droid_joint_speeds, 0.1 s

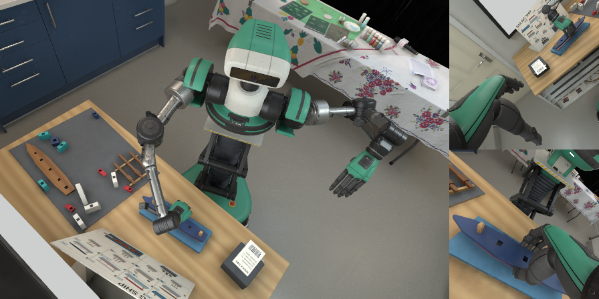R joints 91 19 -98 55 116 -105 -127, 501 -125 64, 0 -8 -100, -97 25 -2, 43, tips 15 16 124, 21 75 125, 4 75 126, -12 74 121, -28 70 110. L joints 92 118 -50 120 124 -84 -18, 297 412 364, 0 0 -100, -87 49 1, 96, tips 15 12 123, 21 -106 124, 4 -106 125, -13 -107 122, -28 -104 102. Torso joints 243. Base. Camera 894 -8 1146, -59 -1 -81, -25 95 17

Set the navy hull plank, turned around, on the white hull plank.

[0.00, 0.00, 0.00, 0.00, 0.00, 0.00, 0.00, 0.53, 0.000, -0.009, 0.000, 0.000, 0.000, 0.000, 0.000, 0.000, 0.000, 0.000, 0.000, 0.000, 0.000, 0.011, 0.000, 0.00, 0.00, 0.00, 0.00, 0.00, 0.00, 0.00, 0.00, 0.000, 0.000, 0.000, 0.000, 0.000, 0.000, 0.000, 0.000, 0.000, 0.000, 0.000, 0.000, 0.000, 0.000, 0.000, 0.000, 0.000, 0.000, 0.00]
